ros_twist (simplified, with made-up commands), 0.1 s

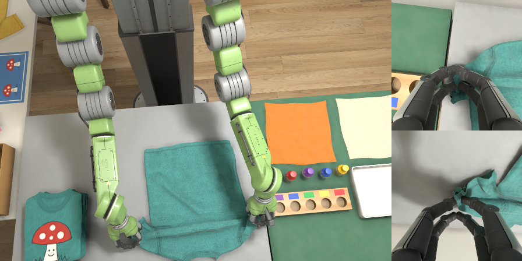R 650 -152 27, 40 6 -92, -19 98 -2, 0, tips 19 -3 147, 18 13 147, -18 4 148, -18 -6 147. L 623 306 30, 42 3 -91, 8 -100 0, 0, tips 18 2 147, 18 -7 148, -18 -7 147, -18 10 147. Base. Camera 651 72 1179, -32 3 -95, 10 100 0

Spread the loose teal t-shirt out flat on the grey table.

right_twist: {linear: {x: 0.000, y: 0.000, z: 0.000}, angular: {x: 0.00, y: 0.00, z: 0.00}}
right_gripper: {position: 0.005}
right_thumb: {thumb_x: 0.000, thumb_y: -0.141, thumb_z: 0.030}
right_index: {index_x: 0.000, index_y: 0.130, index_z: 0.040}
right_middle: {middle_x: 0.000, middle_y: 0.170, middle_z: 0.040}
right_ring: {ring_x: 0.000, ring_y: -0.151, ring_z: 0.040}
left_twist: {linear: {x: 0.000, y: 0.000, z: 0.000}, angular: {x: 0.00, y: 0.00, z: 0.00}}
left_gripper: {position: 0.000}
left_thumb: {thumb_x: 0.000, thumb_y: 0.211, thumb_z: 0.080}
left_index: {index_x: 0.000, index_y: -0.260, index_z: 0.120}
left_middle: {middle_x: 0.000, middle_y: -0.250, middle_z: 0.120}
left_ring: {ring_x: 0.000, ring_y: 0.240, ring_z: 0.120}
cmd_vel: {linear: {x: 0.000, y: 0.000}, angular: {z: 0.00}}
